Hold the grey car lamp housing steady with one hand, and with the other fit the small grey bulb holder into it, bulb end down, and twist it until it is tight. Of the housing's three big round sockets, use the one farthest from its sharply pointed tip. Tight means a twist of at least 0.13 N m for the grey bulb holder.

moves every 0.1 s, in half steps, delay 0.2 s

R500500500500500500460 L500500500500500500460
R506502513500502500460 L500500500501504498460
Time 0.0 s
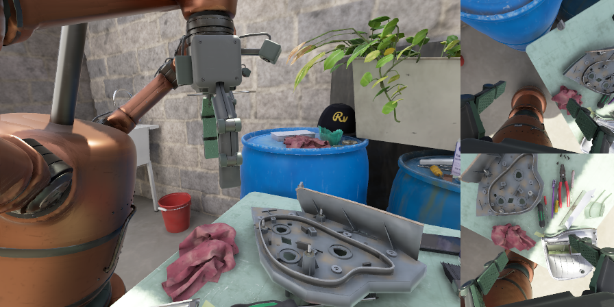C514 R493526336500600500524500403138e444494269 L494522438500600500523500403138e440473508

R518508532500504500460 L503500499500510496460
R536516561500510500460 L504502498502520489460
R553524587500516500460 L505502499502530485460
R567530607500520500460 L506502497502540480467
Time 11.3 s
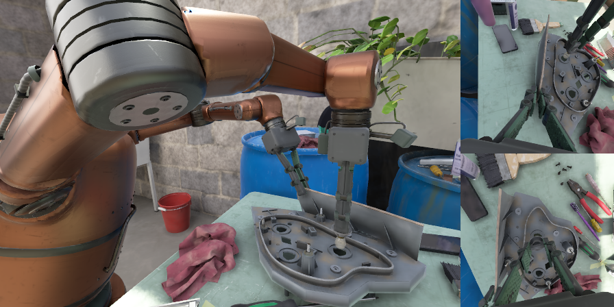C514 R552559354500600500452500412031e479490302 L546563401529582451415499447006e466515500

R500514500
R500514500
R499514502
R497514501
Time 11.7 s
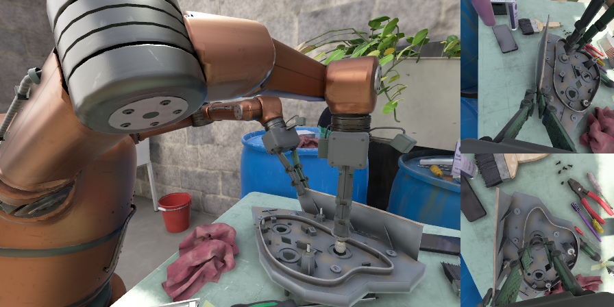C514 R551562354500600500452500412031e479490302 L546563401529582451415499448006e466515500

R497514501
R498514499
R500514500
R500514500
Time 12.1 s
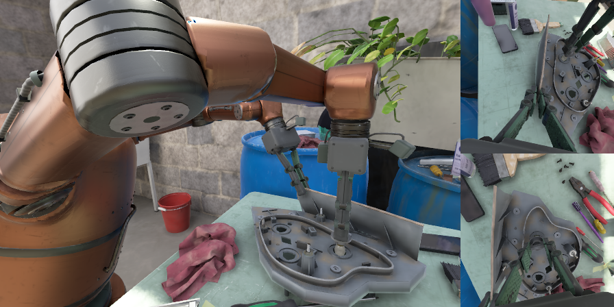C514 R551564354500600500452500412031e479491301 L546563401529582451415499448006e466515500

R500512500
R499512502
R497512501
R497514501
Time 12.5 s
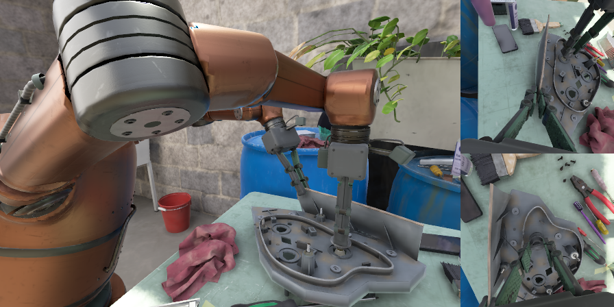C514 R552566354500600500452500412031e479492301 L546563401529582451415499447006e466515500

R498514499
R498514499
R500514500
R499514502
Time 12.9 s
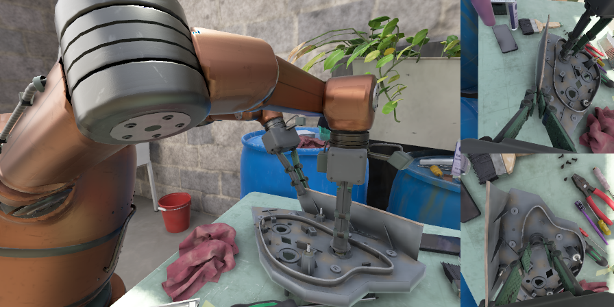C514 R551569354500600500452500412031e480493301 L546563401529582451415499447006e466515500

R499514502
R500512500
R500498500 L498498499500500500500
hold
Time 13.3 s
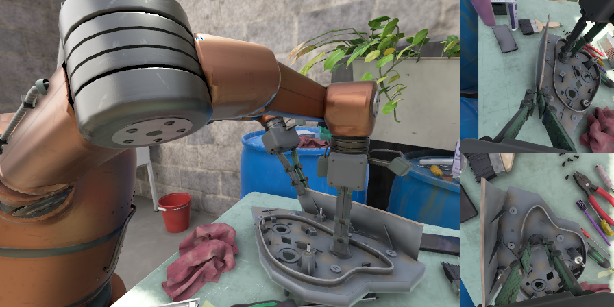C514 R551571354500600500452500412031e480494301 L546563401530582451415500448006e466515500

hold
hold
hold
hold
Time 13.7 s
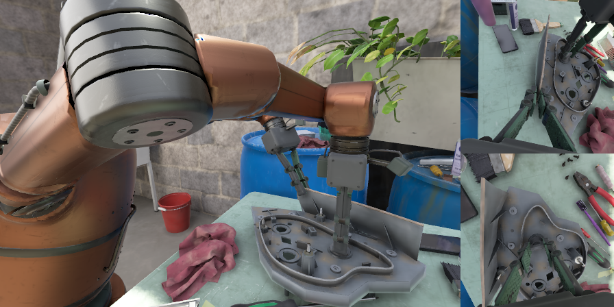C514 R551571354500600500452500412031e480494301 L546563401530582451415499447006e466515500

R500500500500508500500
R500500500500518500500
R498500499500532500500
R498500499501544498500
R498500499501550498500
R499500502500552500500
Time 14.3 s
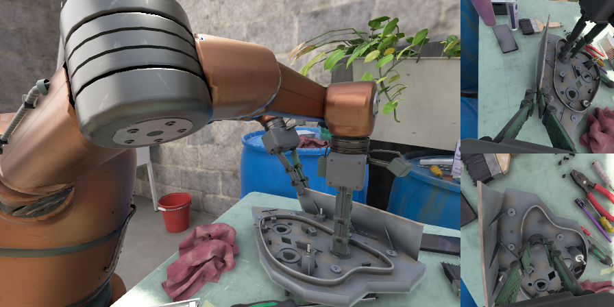C514 R552571354500600500446500416031e480494301 L546563401530582451415499447006e466515500

R499500502500552500500e499490506 L499498502
R499500502500554500500
R499500502501554498500
R500500500501554498500
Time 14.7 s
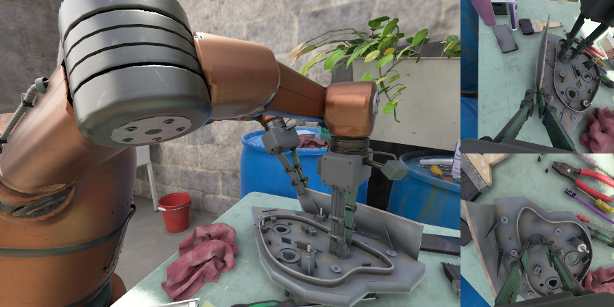C514 R551571354500600500425500434031e480493301 L546563401530582451415499447006e466515500

R500500500500548500500
R500500500500544500500
R500500500500536500500
R500500500501530498500
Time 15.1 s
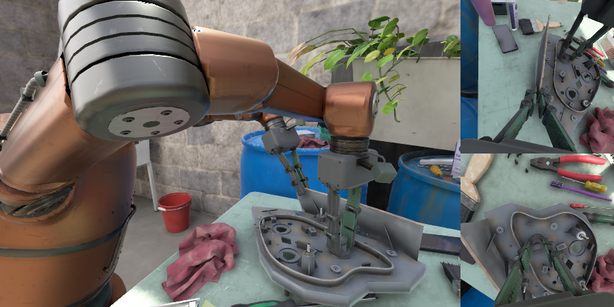C514 R551571354500600500410500457031e480492302 L546563401530582451415499447006e466515500

R498500499501520498500
hold
hold
R500500500
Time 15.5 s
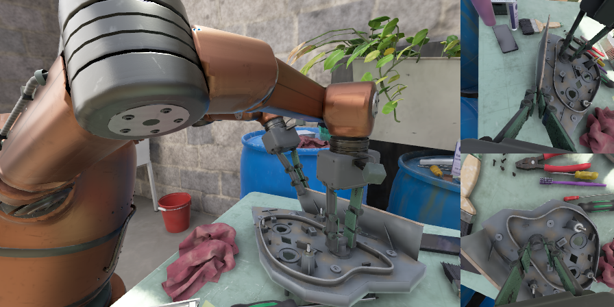C514 R551571354500600500404500473031e480492302 L546563402530582451415500447006e466515500

hold
hold
R500500500500504500511 L497498501500500500529
hold
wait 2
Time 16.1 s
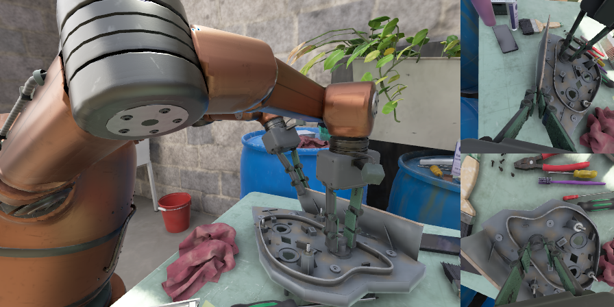C514 R551571354500600500403500474031e479492301 L546563402530582451415500447006e466515500

hold
hold
hold
hold
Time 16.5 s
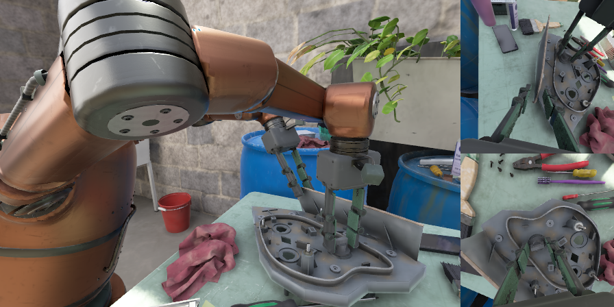C514 R551571354500600500403500476042e480492302 L546563402530582451415500447035e466515500

R499488502 L495490504
R499470502 L488470516
R499444502e493478508 L480444530
R497416501e488468509 L474418545
R497398501 L472406548
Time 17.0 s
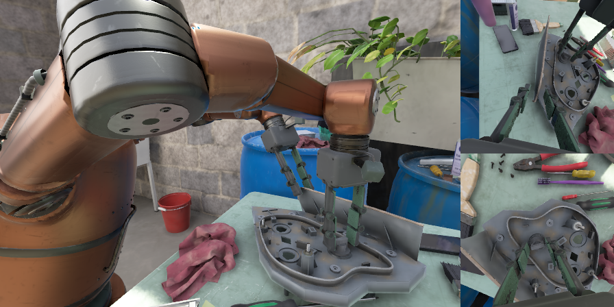C514 R552569354500600501403500476042e479492302 L545561403530582451415500447035e465515500

R498390499 L473406546
R498396499 L476418537
R498406499 L480434530
R500422500 L487454522e486476512
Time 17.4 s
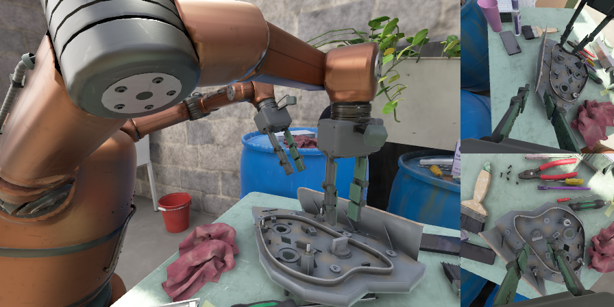C514 R551552354500600501403501476042e477486303 L540546410530582451415500447035e460508507

R499438502 L491472511e489480507
R500458500 Le495486501
R498474499 L499496502
R499488502
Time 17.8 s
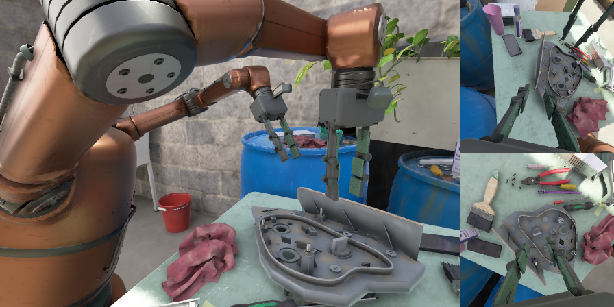C514 R551542354500600501403500476042e476483304 L539540413530582451415500447035e459505509

hold
hold
hold
hold
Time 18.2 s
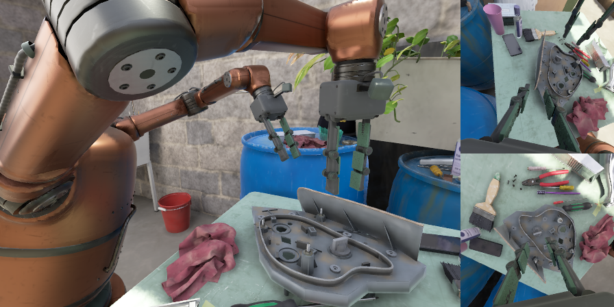C514 R551540354500600501403500476042e476482305 L539540413530582451415499447035e458504509

hold
hold
hold
hold
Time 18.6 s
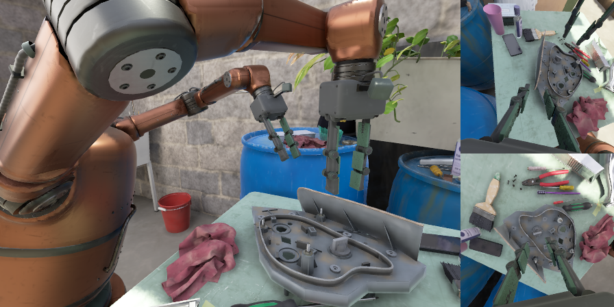C514 R551540354500600500403500476042e476482305 L539540413530582451415500447035e458504509

hold
hold
hold
hold
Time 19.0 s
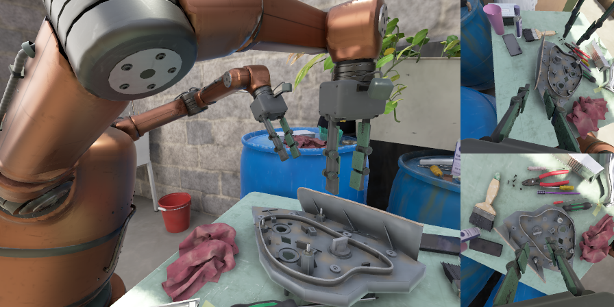C514 R551540354500600500403500476042e476482305 L539540413530582451415500447035e458504509

done
